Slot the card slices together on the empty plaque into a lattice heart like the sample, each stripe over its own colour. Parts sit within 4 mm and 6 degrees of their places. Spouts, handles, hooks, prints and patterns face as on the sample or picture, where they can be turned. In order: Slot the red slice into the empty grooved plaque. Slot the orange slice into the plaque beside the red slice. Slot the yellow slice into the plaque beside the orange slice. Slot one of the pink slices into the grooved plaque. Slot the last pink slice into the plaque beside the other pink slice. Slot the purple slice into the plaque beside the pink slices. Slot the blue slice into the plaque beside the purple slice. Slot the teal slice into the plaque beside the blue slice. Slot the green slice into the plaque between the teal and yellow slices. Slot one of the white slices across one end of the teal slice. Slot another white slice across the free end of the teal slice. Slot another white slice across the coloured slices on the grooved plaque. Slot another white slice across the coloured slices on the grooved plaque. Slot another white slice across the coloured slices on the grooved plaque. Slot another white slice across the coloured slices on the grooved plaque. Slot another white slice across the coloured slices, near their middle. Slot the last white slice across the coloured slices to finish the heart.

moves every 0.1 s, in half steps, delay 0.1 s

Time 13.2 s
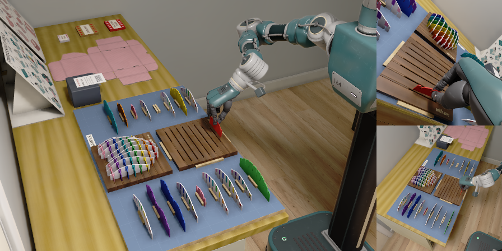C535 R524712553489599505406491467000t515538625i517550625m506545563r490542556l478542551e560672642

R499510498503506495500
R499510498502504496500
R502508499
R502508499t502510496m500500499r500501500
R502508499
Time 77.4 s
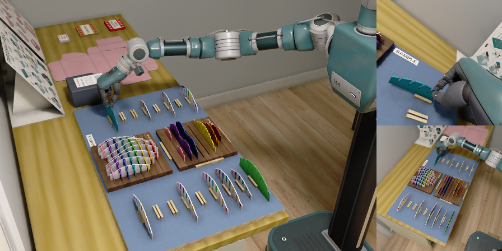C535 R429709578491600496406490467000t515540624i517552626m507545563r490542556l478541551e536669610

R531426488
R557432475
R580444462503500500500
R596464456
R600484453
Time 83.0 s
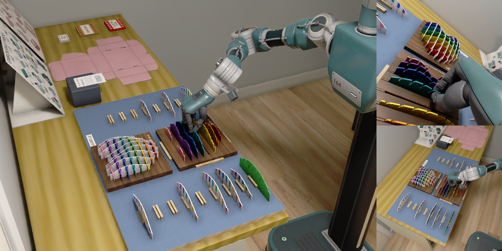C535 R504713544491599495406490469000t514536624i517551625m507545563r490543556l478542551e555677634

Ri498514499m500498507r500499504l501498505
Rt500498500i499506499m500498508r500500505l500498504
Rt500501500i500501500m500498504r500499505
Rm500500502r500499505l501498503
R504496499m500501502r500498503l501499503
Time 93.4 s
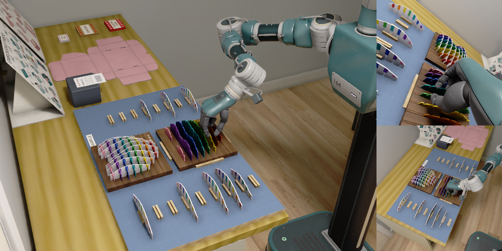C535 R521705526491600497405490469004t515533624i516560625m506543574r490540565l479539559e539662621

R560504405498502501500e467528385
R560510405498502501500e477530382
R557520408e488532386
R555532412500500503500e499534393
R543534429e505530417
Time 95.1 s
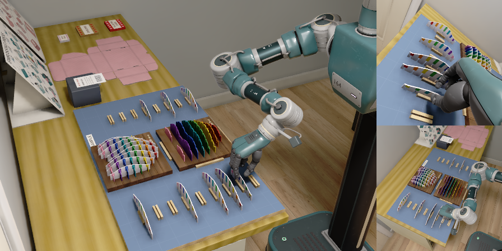C535 R541717493489599495405488471004t515533624i516560625m506543574r490540565l479539559e534677578

R502512499i500495500
R502506499t500504500i501495500
Rt500504500i501495500
Rt500504500i501495500
Rt500504500
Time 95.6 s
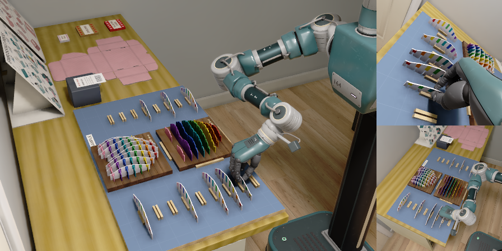C535 R541720493489599495405488471000t515539624i516554626m506543574r490540565l479539559e534678578

R503500500t500503499i500496498
Rt501507497i501492496m500500497r500501498l500500498
Rt501508496i501491496r500500497
Rt501509497m500500497l501500497
R502490499m500500497r500500497
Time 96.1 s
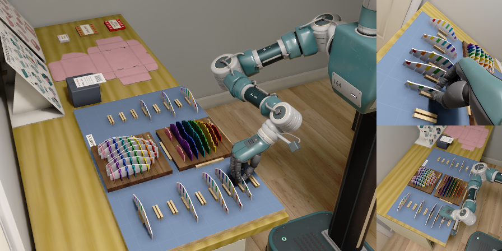C535 R541720493489599495405488470000t515540624i517553625m506543572r490540564l479539558e534678578

R502474499500496500500m500500497r500500497l501501498
R498450504500486500500m500500497l500500498e485464517
R490426513501474502500m500500497r500500497l500500498e478444543
R480426523501464502500
R471448531500460500500m500500497r500501497l500501498
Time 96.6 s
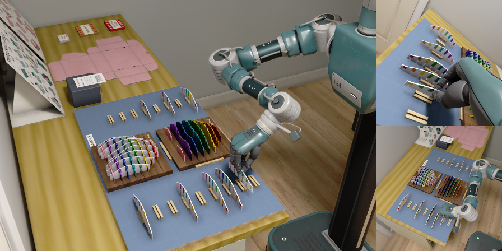C535 R540711494489599495409488461000t515540624i516553625m506543568r491540560l479540555e532672582

R466474535500460500500
R465490536500460500500m500500497l500501498
R466496535500460500500m500501498r499501499
R466500535500460500500
R468500536500460500500
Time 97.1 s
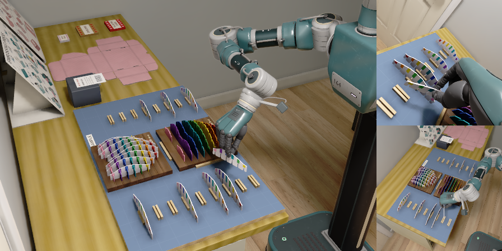C535 R531703503491599491428488432000t515541624i516553625m506544564r490541557l479541552e533663606

R466500538500460500500m500501499r500501499l500501499
R466500538500460500500
R466500535500460500500e523470554
R466500535500460500500e519470543
R465498536500460500500
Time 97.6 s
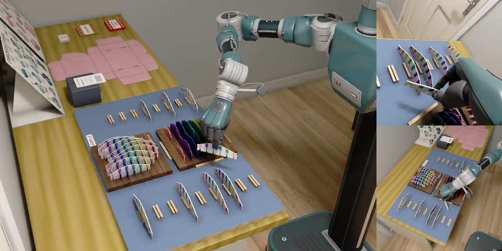C535 R522704513495599489457488411000t515541624i516553625m506545563r490542556l478542551e539656623

R465500536500460500500
R466500535500460500500
R469500532500460500500
R473498530500460500500
R482498522500460500500
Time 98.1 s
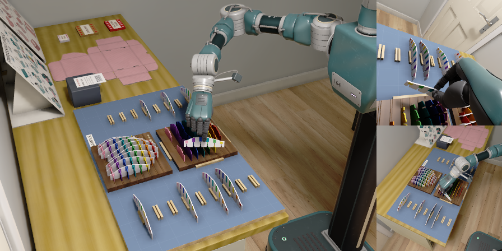C535 R513704522499599488490488401000t515541624i516553625m506546563r490542556l478542551e542653628

R492500512500458500500
R498500504500460500500
R500498500500466500500
R502498499500476500500
R503498497501488502500
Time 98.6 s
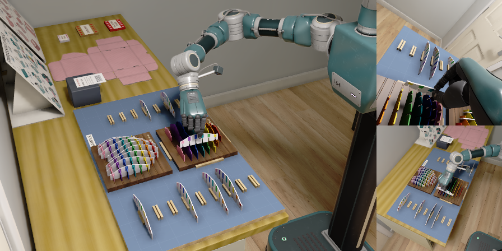C535 R509703525504599488524487404000t515541624i516553625m506546563r490542556l478542551e540656624

R504500499501496502500
hold
hold
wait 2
R502502499501500502500
R503504500504500502500
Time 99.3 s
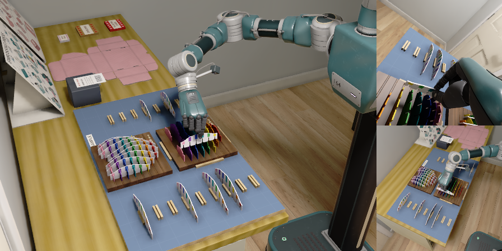C535 R509704525504599488529488405000t515541624i516553625m506545563r490542556l478542551e539657623

R503506500
R504506499504500502500
R504508499
R503508497
R502510499
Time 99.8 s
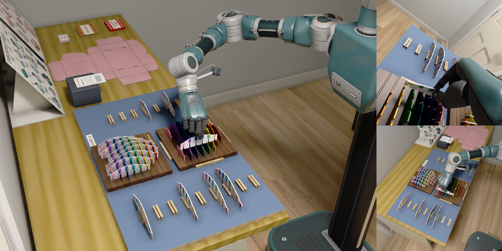C535 R510706526503600491529491405000t515541624i516553625m506545563r490542556l478542551e539657622

R502510499
R503508500
R504508499
R503508497
R503508497
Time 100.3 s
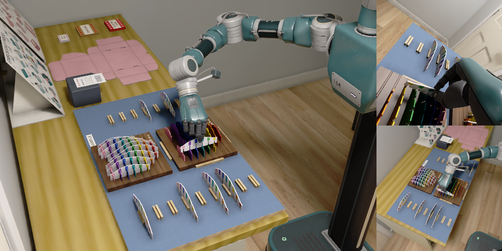C535 R510708526503600491530491405000t515541624i516553625m506545563r490542556l478542551e539658622

R502508499
R503506500
R503504500
Re499496498
hold
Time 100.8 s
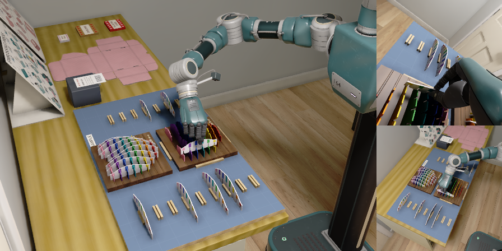C535 R510710526503600491529491405000t515541624i516553625m506545563r490542556l478542551e539659622

hold
hold
hold
R503500497
R503504497
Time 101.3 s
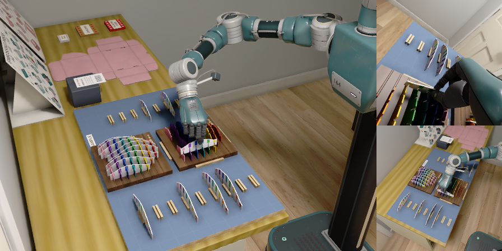C535 R509710526503600491529491405000t515541624i516553625m506545563r490542556l478542551e539658622

R502506499
R502508499
R503508500
R504510499
R502498499
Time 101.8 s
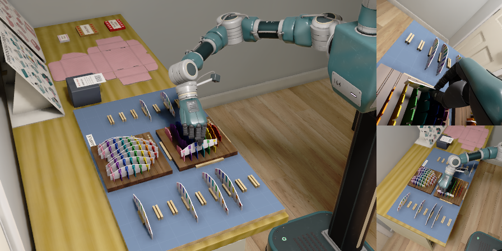C535 R509711526503600491529490405000t515541624i516553625m506545563r490542556l478542551e539658622

R503496500
hold
R504500499
hold
hold
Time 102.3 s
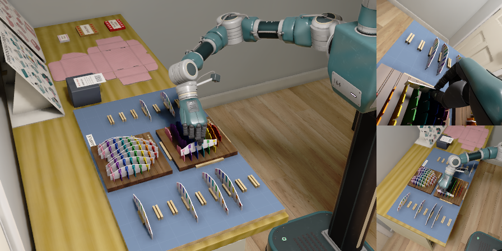C535 R509711526503600491529491405000t514541624i516553625m506545563r490542556l478542551e539658622

hold
hold
R503498503485500497500
R501498507476500496500
R504500505491500502500
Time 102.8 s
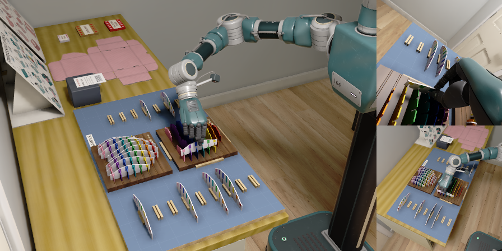C535 R509711526504599484529484406000t514541624i516553625m506545563r490542556l478542551e540659623

R507498492515500509500
R509498482528500513500
R507500487528500513500t503508497r500501500
R503500497508500504500
R499500508485500494500
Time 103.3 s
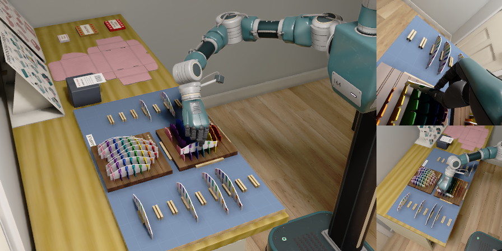C535 R510711525497600498530499405000t515540624i516553625m506545563r490543556l478542551e538657621

R498502510484500493500
R501502504492500496500
hold
hold
R503498497
